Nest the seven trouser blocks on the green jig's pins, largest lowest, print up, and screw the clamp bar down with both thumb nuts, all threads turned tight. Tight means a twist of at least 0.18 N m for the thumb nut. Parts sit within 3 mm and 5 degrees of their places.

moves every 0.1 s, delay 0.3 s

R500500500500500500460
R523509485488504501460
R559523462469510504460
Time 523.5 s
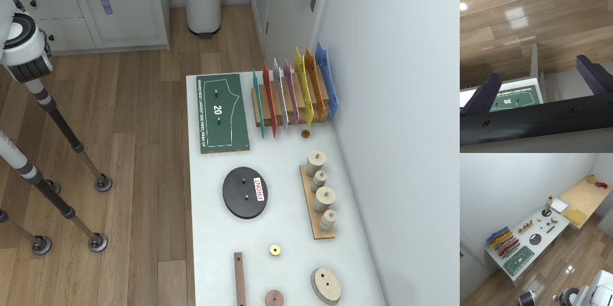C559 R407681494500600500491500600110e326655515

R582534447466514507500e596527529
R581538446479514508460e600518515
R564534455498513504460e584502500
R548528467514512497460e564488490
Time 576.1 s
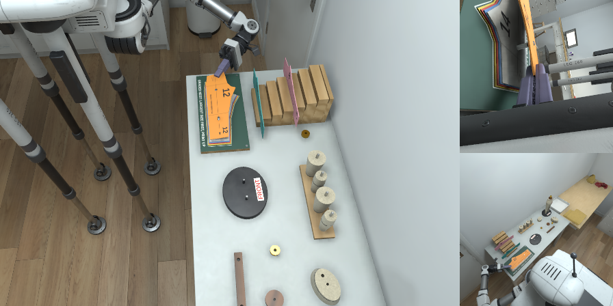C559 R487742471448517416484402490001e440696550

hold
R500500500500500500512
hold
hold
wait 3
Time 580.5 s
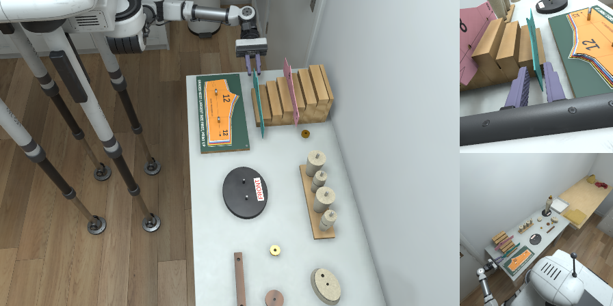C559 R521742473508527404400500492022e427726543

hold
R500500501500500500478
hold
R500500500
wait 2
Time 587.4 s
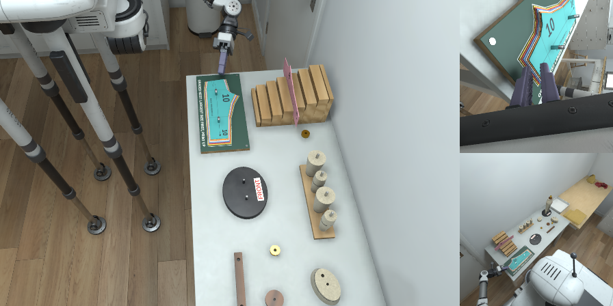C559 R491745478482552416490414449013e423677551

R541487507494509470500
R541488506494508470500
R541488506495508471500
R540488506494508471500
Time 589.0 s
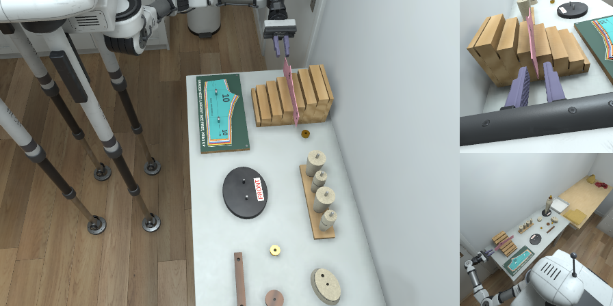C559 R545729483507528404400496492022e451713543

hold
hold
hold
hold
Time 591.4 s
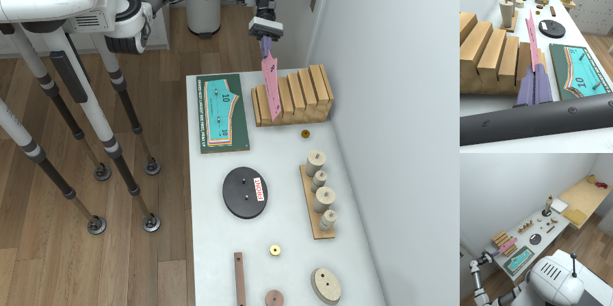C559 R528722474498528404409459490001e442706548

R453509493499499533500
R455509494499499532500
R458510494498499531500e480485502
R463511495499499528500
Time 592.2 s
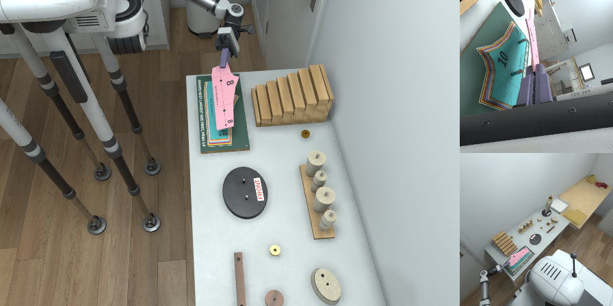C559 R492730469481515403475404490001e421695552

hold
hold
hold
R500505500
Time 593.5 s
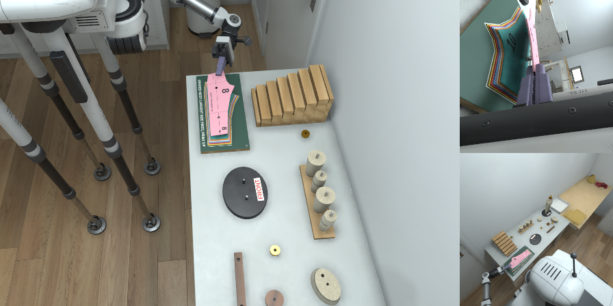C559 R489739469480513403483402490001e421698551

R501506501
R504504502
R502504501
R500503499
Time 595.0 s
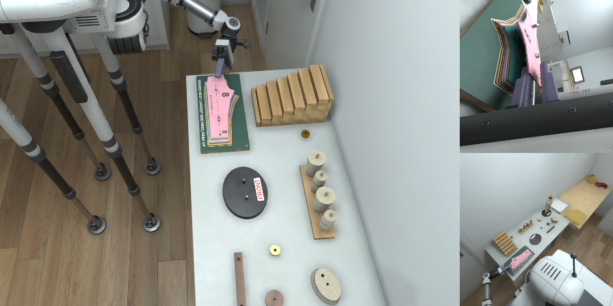C559 R489742469480513403483402490013e421700551

R501504505515498505500
R501504505516498505500
R501505507518498503500
R502506509519499501500e506459499
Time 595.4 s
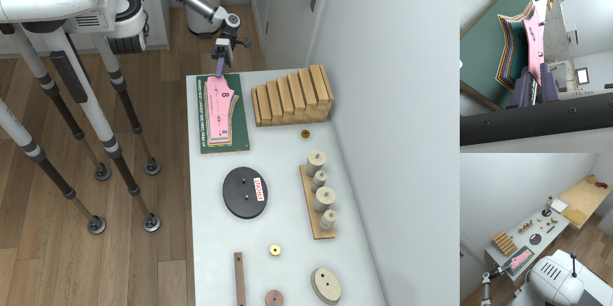C559 R489743470481521404486403482013e422695552

R503504515516500499500e504466498
R504502518511500499500e501477498
R503501514e498489499
R501501506502500500500
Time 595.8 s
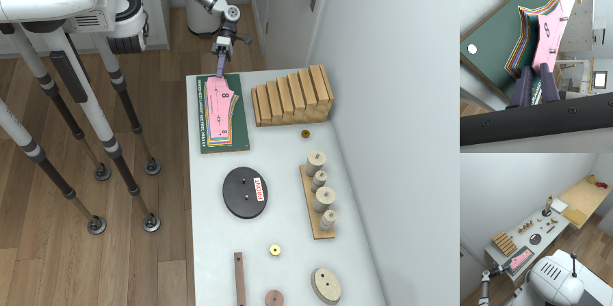C559 R490745473482545413491411456013e424680552

hold
hold
hold
hold
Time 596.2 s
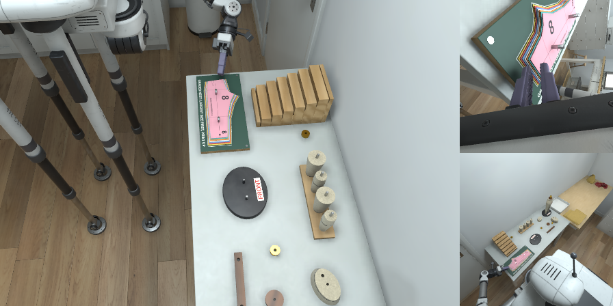C559 R490746478482551416490414449013e424674551

R503487496501501498531
R506476490503503495500
R514474476508507488500
R522482463513511483500
R529488452517515479500
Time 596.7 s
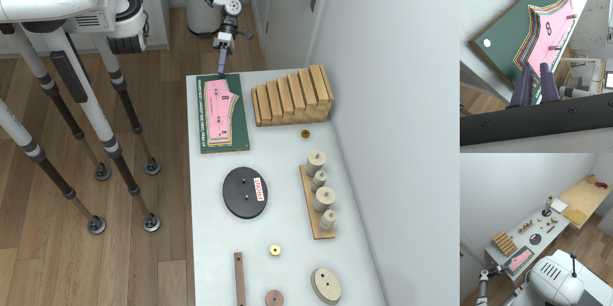C559 R491743477482553417488415449013e425673551

R532491447519518477500e559473482
R533491445520521477500e565483479
R534491445520522479500e571493474
R534491445520523481500e575497466
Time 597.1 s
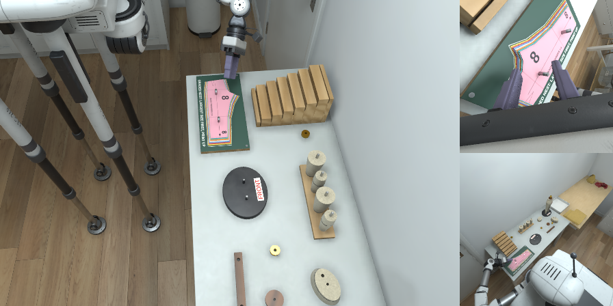C559 R500736461484571432460432438044e436662548

R534491446521524483500e578503456
R534491446522525485500e577501444
R535490446522526487500e573498432
R534489446522527489500e566500424
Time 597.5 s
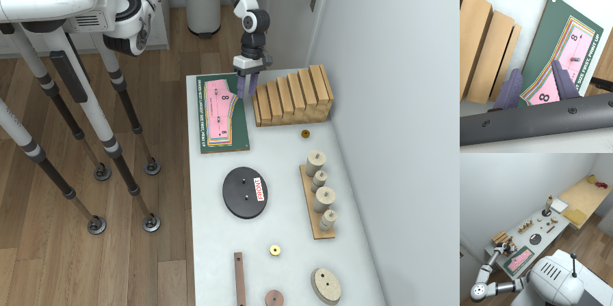C559 R513732439490591459425466443044e464658536

R531490450521525492500e553500423
R520494467514516495500e531499446
R508497487
R501499501501501499500
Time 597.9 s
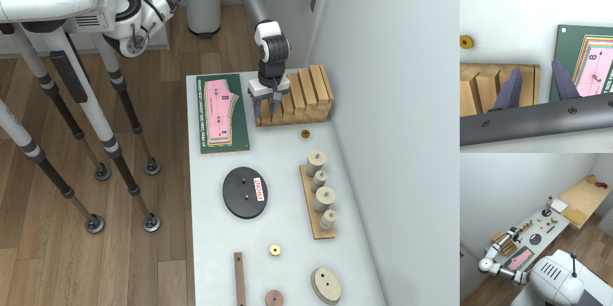C559 R527728418497600491405495469044e493658510

hold
R500501500
B499499500
B499496499
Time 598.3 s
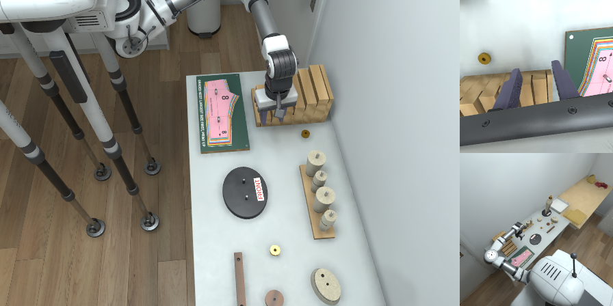C559 R531727412500600500402500478044e501657496

B498491498
B498486496
B497481494
B496477493
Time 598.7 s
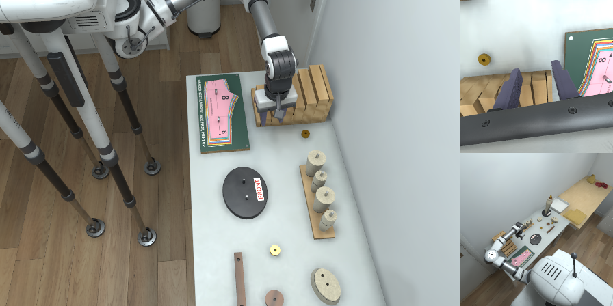C559 R530727411500600500402500479044e500657496

B495472492
B494468492
B493465491
B493462490
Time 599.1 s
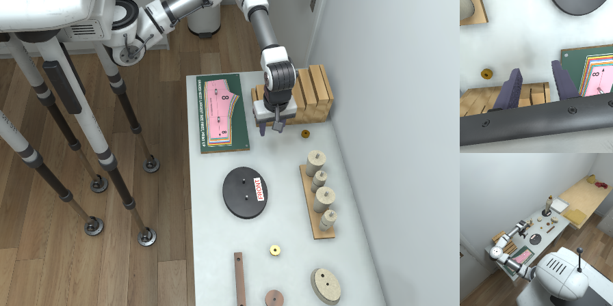C559 R529727400500600500402500480044e500657487

B492460488
B492457488
B492455487
B492454487
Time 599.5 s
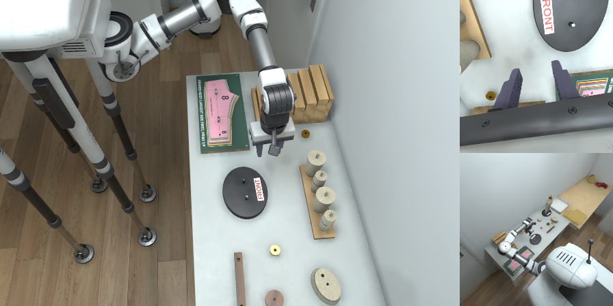C559 R525727381500600500401500483044e499657469

B491453487
B491453487
B491454487
B491455487
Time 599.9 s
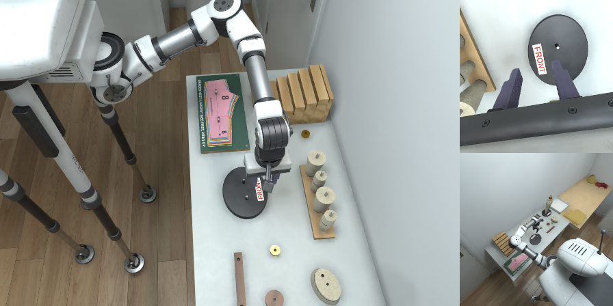C559 R521727360500600500401500486044e498657446

B492456488
B492457488
B493460489
B493463490
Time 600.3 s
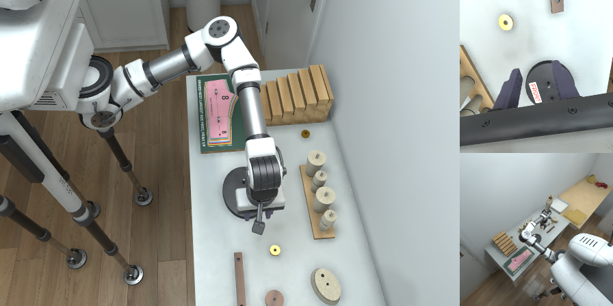C559 R515727332500600500401500490044e495657422

B494467491
B494470492
B495474493
B496478494
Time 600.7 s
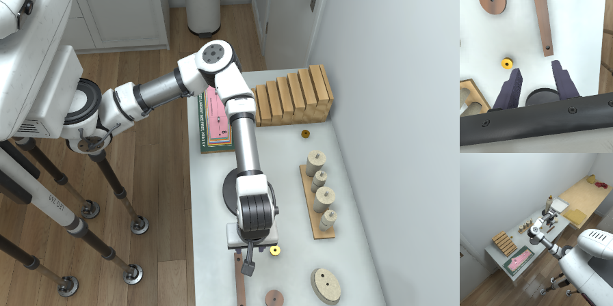C559 R509727312500600500400500493044e492657402

B497483495
B498488496
B499493498
hold
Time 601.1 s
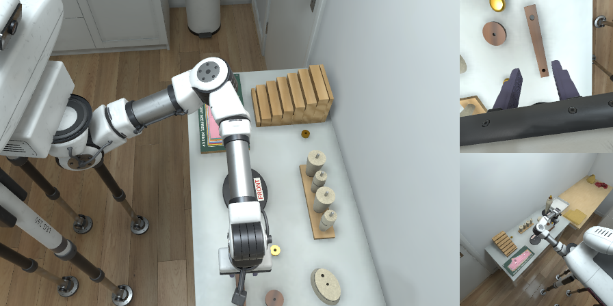C559 R505727298500600500400500495044e490657388

hold
hold
hold
hold
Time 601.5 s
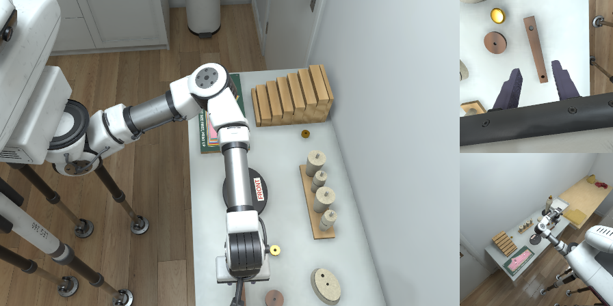C559 R504727295500600500400500495044e489657383

R500519500
R500539500
R499551499
R499547499
R499530499
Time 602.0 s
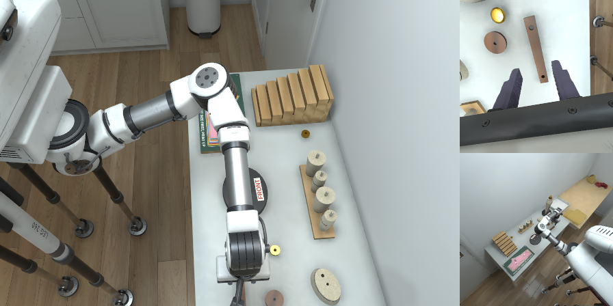C559 R504729295500600500400500495044e489658384

hold
hold
hold
R500500501
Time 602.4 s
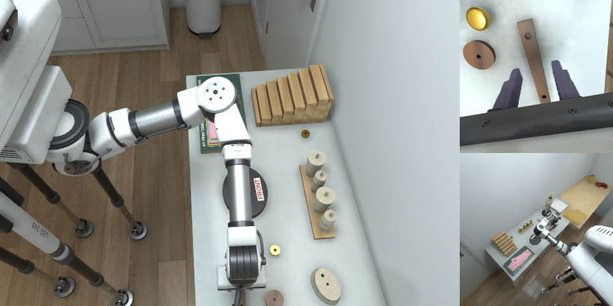C559 R504747295500600500400500495044e492667382

R500501501
R501508502
R502516504
R502519504
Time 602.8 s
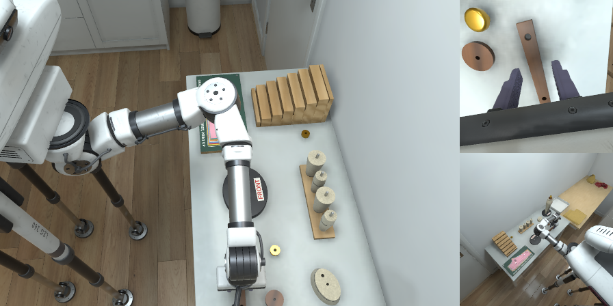C559 R504747295500600500400500495044e492667382

R501515502
R500510501
R500506500500500500460
R500503500500500500460
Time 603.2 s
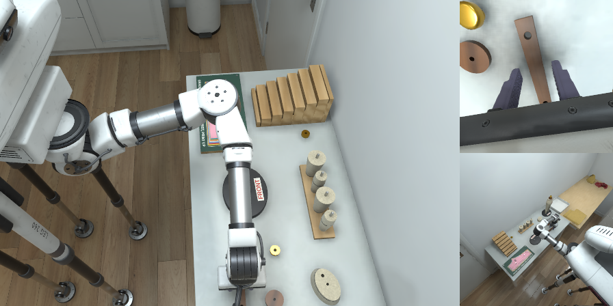C559 R504752296500600500400500495044e492669383

R500501500500500500460
R500500500
R500500500500500500460
R500500500500500500473
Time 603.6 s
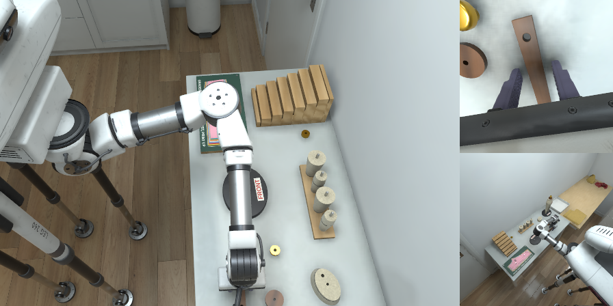C559 R504755296500600500400500495044e493671382

hold
hold
R500498501
R500487505
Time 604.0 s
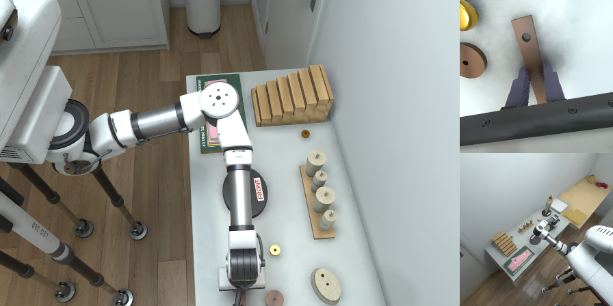C559 R504755297500600500400500495021e493671382

R499477512
R497475529
R494481545
R493486559501499499500
R492489564
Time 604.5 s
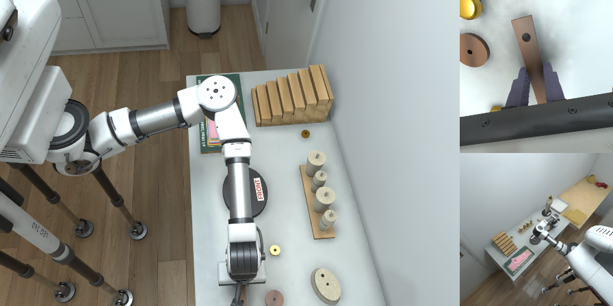C559 R504749300500600500400500496021e492668385

R492490567
R492491568500500499500
R492492569
R492494569
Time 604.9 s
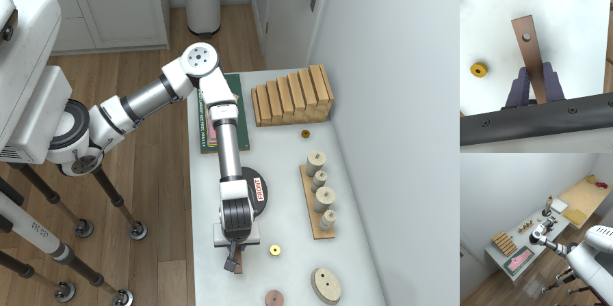C559 R501744323501600500400501495021e482662405

R492495568501499500500
R492496568
R492496568501499499500
R492496569
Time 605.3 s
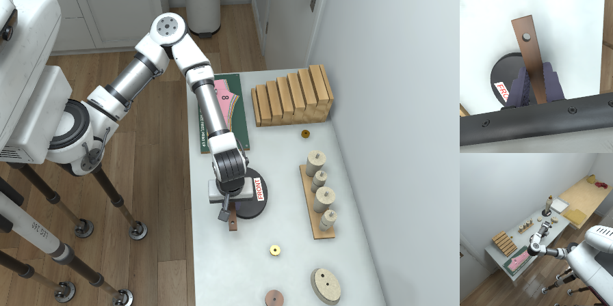C559 R498741351503600499400503495021e462659427

R492496569501500499500
R492496568
R492496568501499499500
R492496568
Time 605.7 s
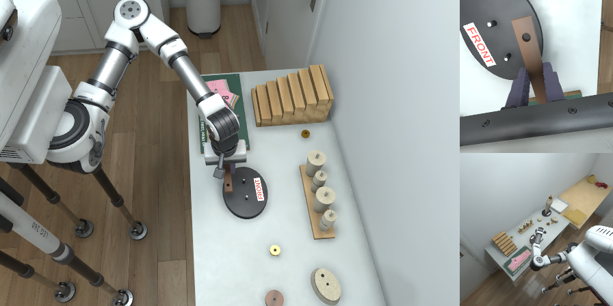C559 R495739378504600500400504494021e438658442

R492496568
R492496568501500499500
R492497567
R492498564501500499500
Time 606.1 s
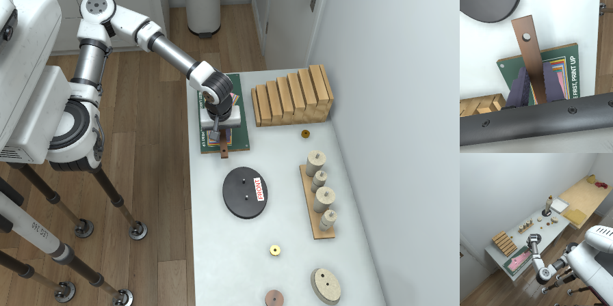C559 R493737402505600500400505493021e415660448

R494505552
R496510538
R498509520
hold
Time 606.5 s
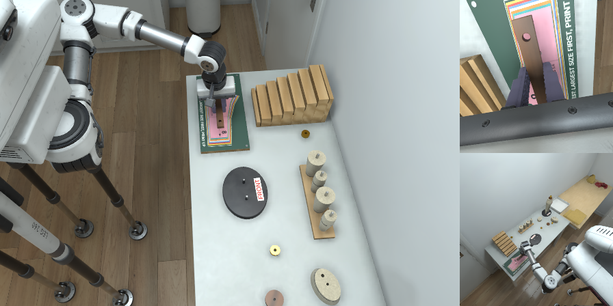C559 R489736432506600500400506493021e400662449

hold
hold
hold
R499505500497499500500
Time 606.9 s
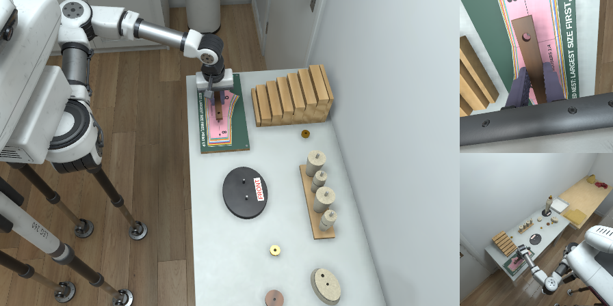C559 R489739439507600501400507493021e397665450

R498509501495499499500
R498510501
R499507501499500500500
R501505499
R503504499
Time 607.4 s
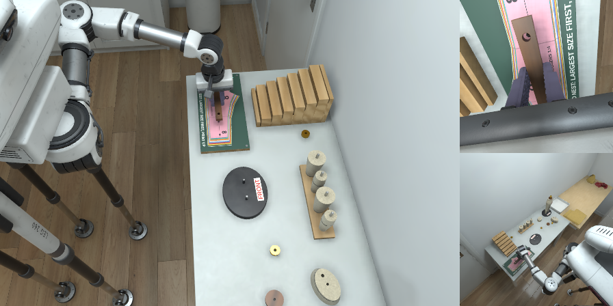C559 R488741439507600498401507492021e396667450

R502504499
R501504500
hold
hold
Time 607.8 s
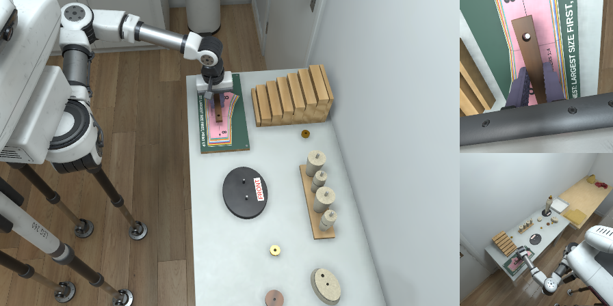C559 R488743439507600497401506492021e396668451

hold
R500502501500501500500
R499504502500501501500
R499504502
R499504501499500501500
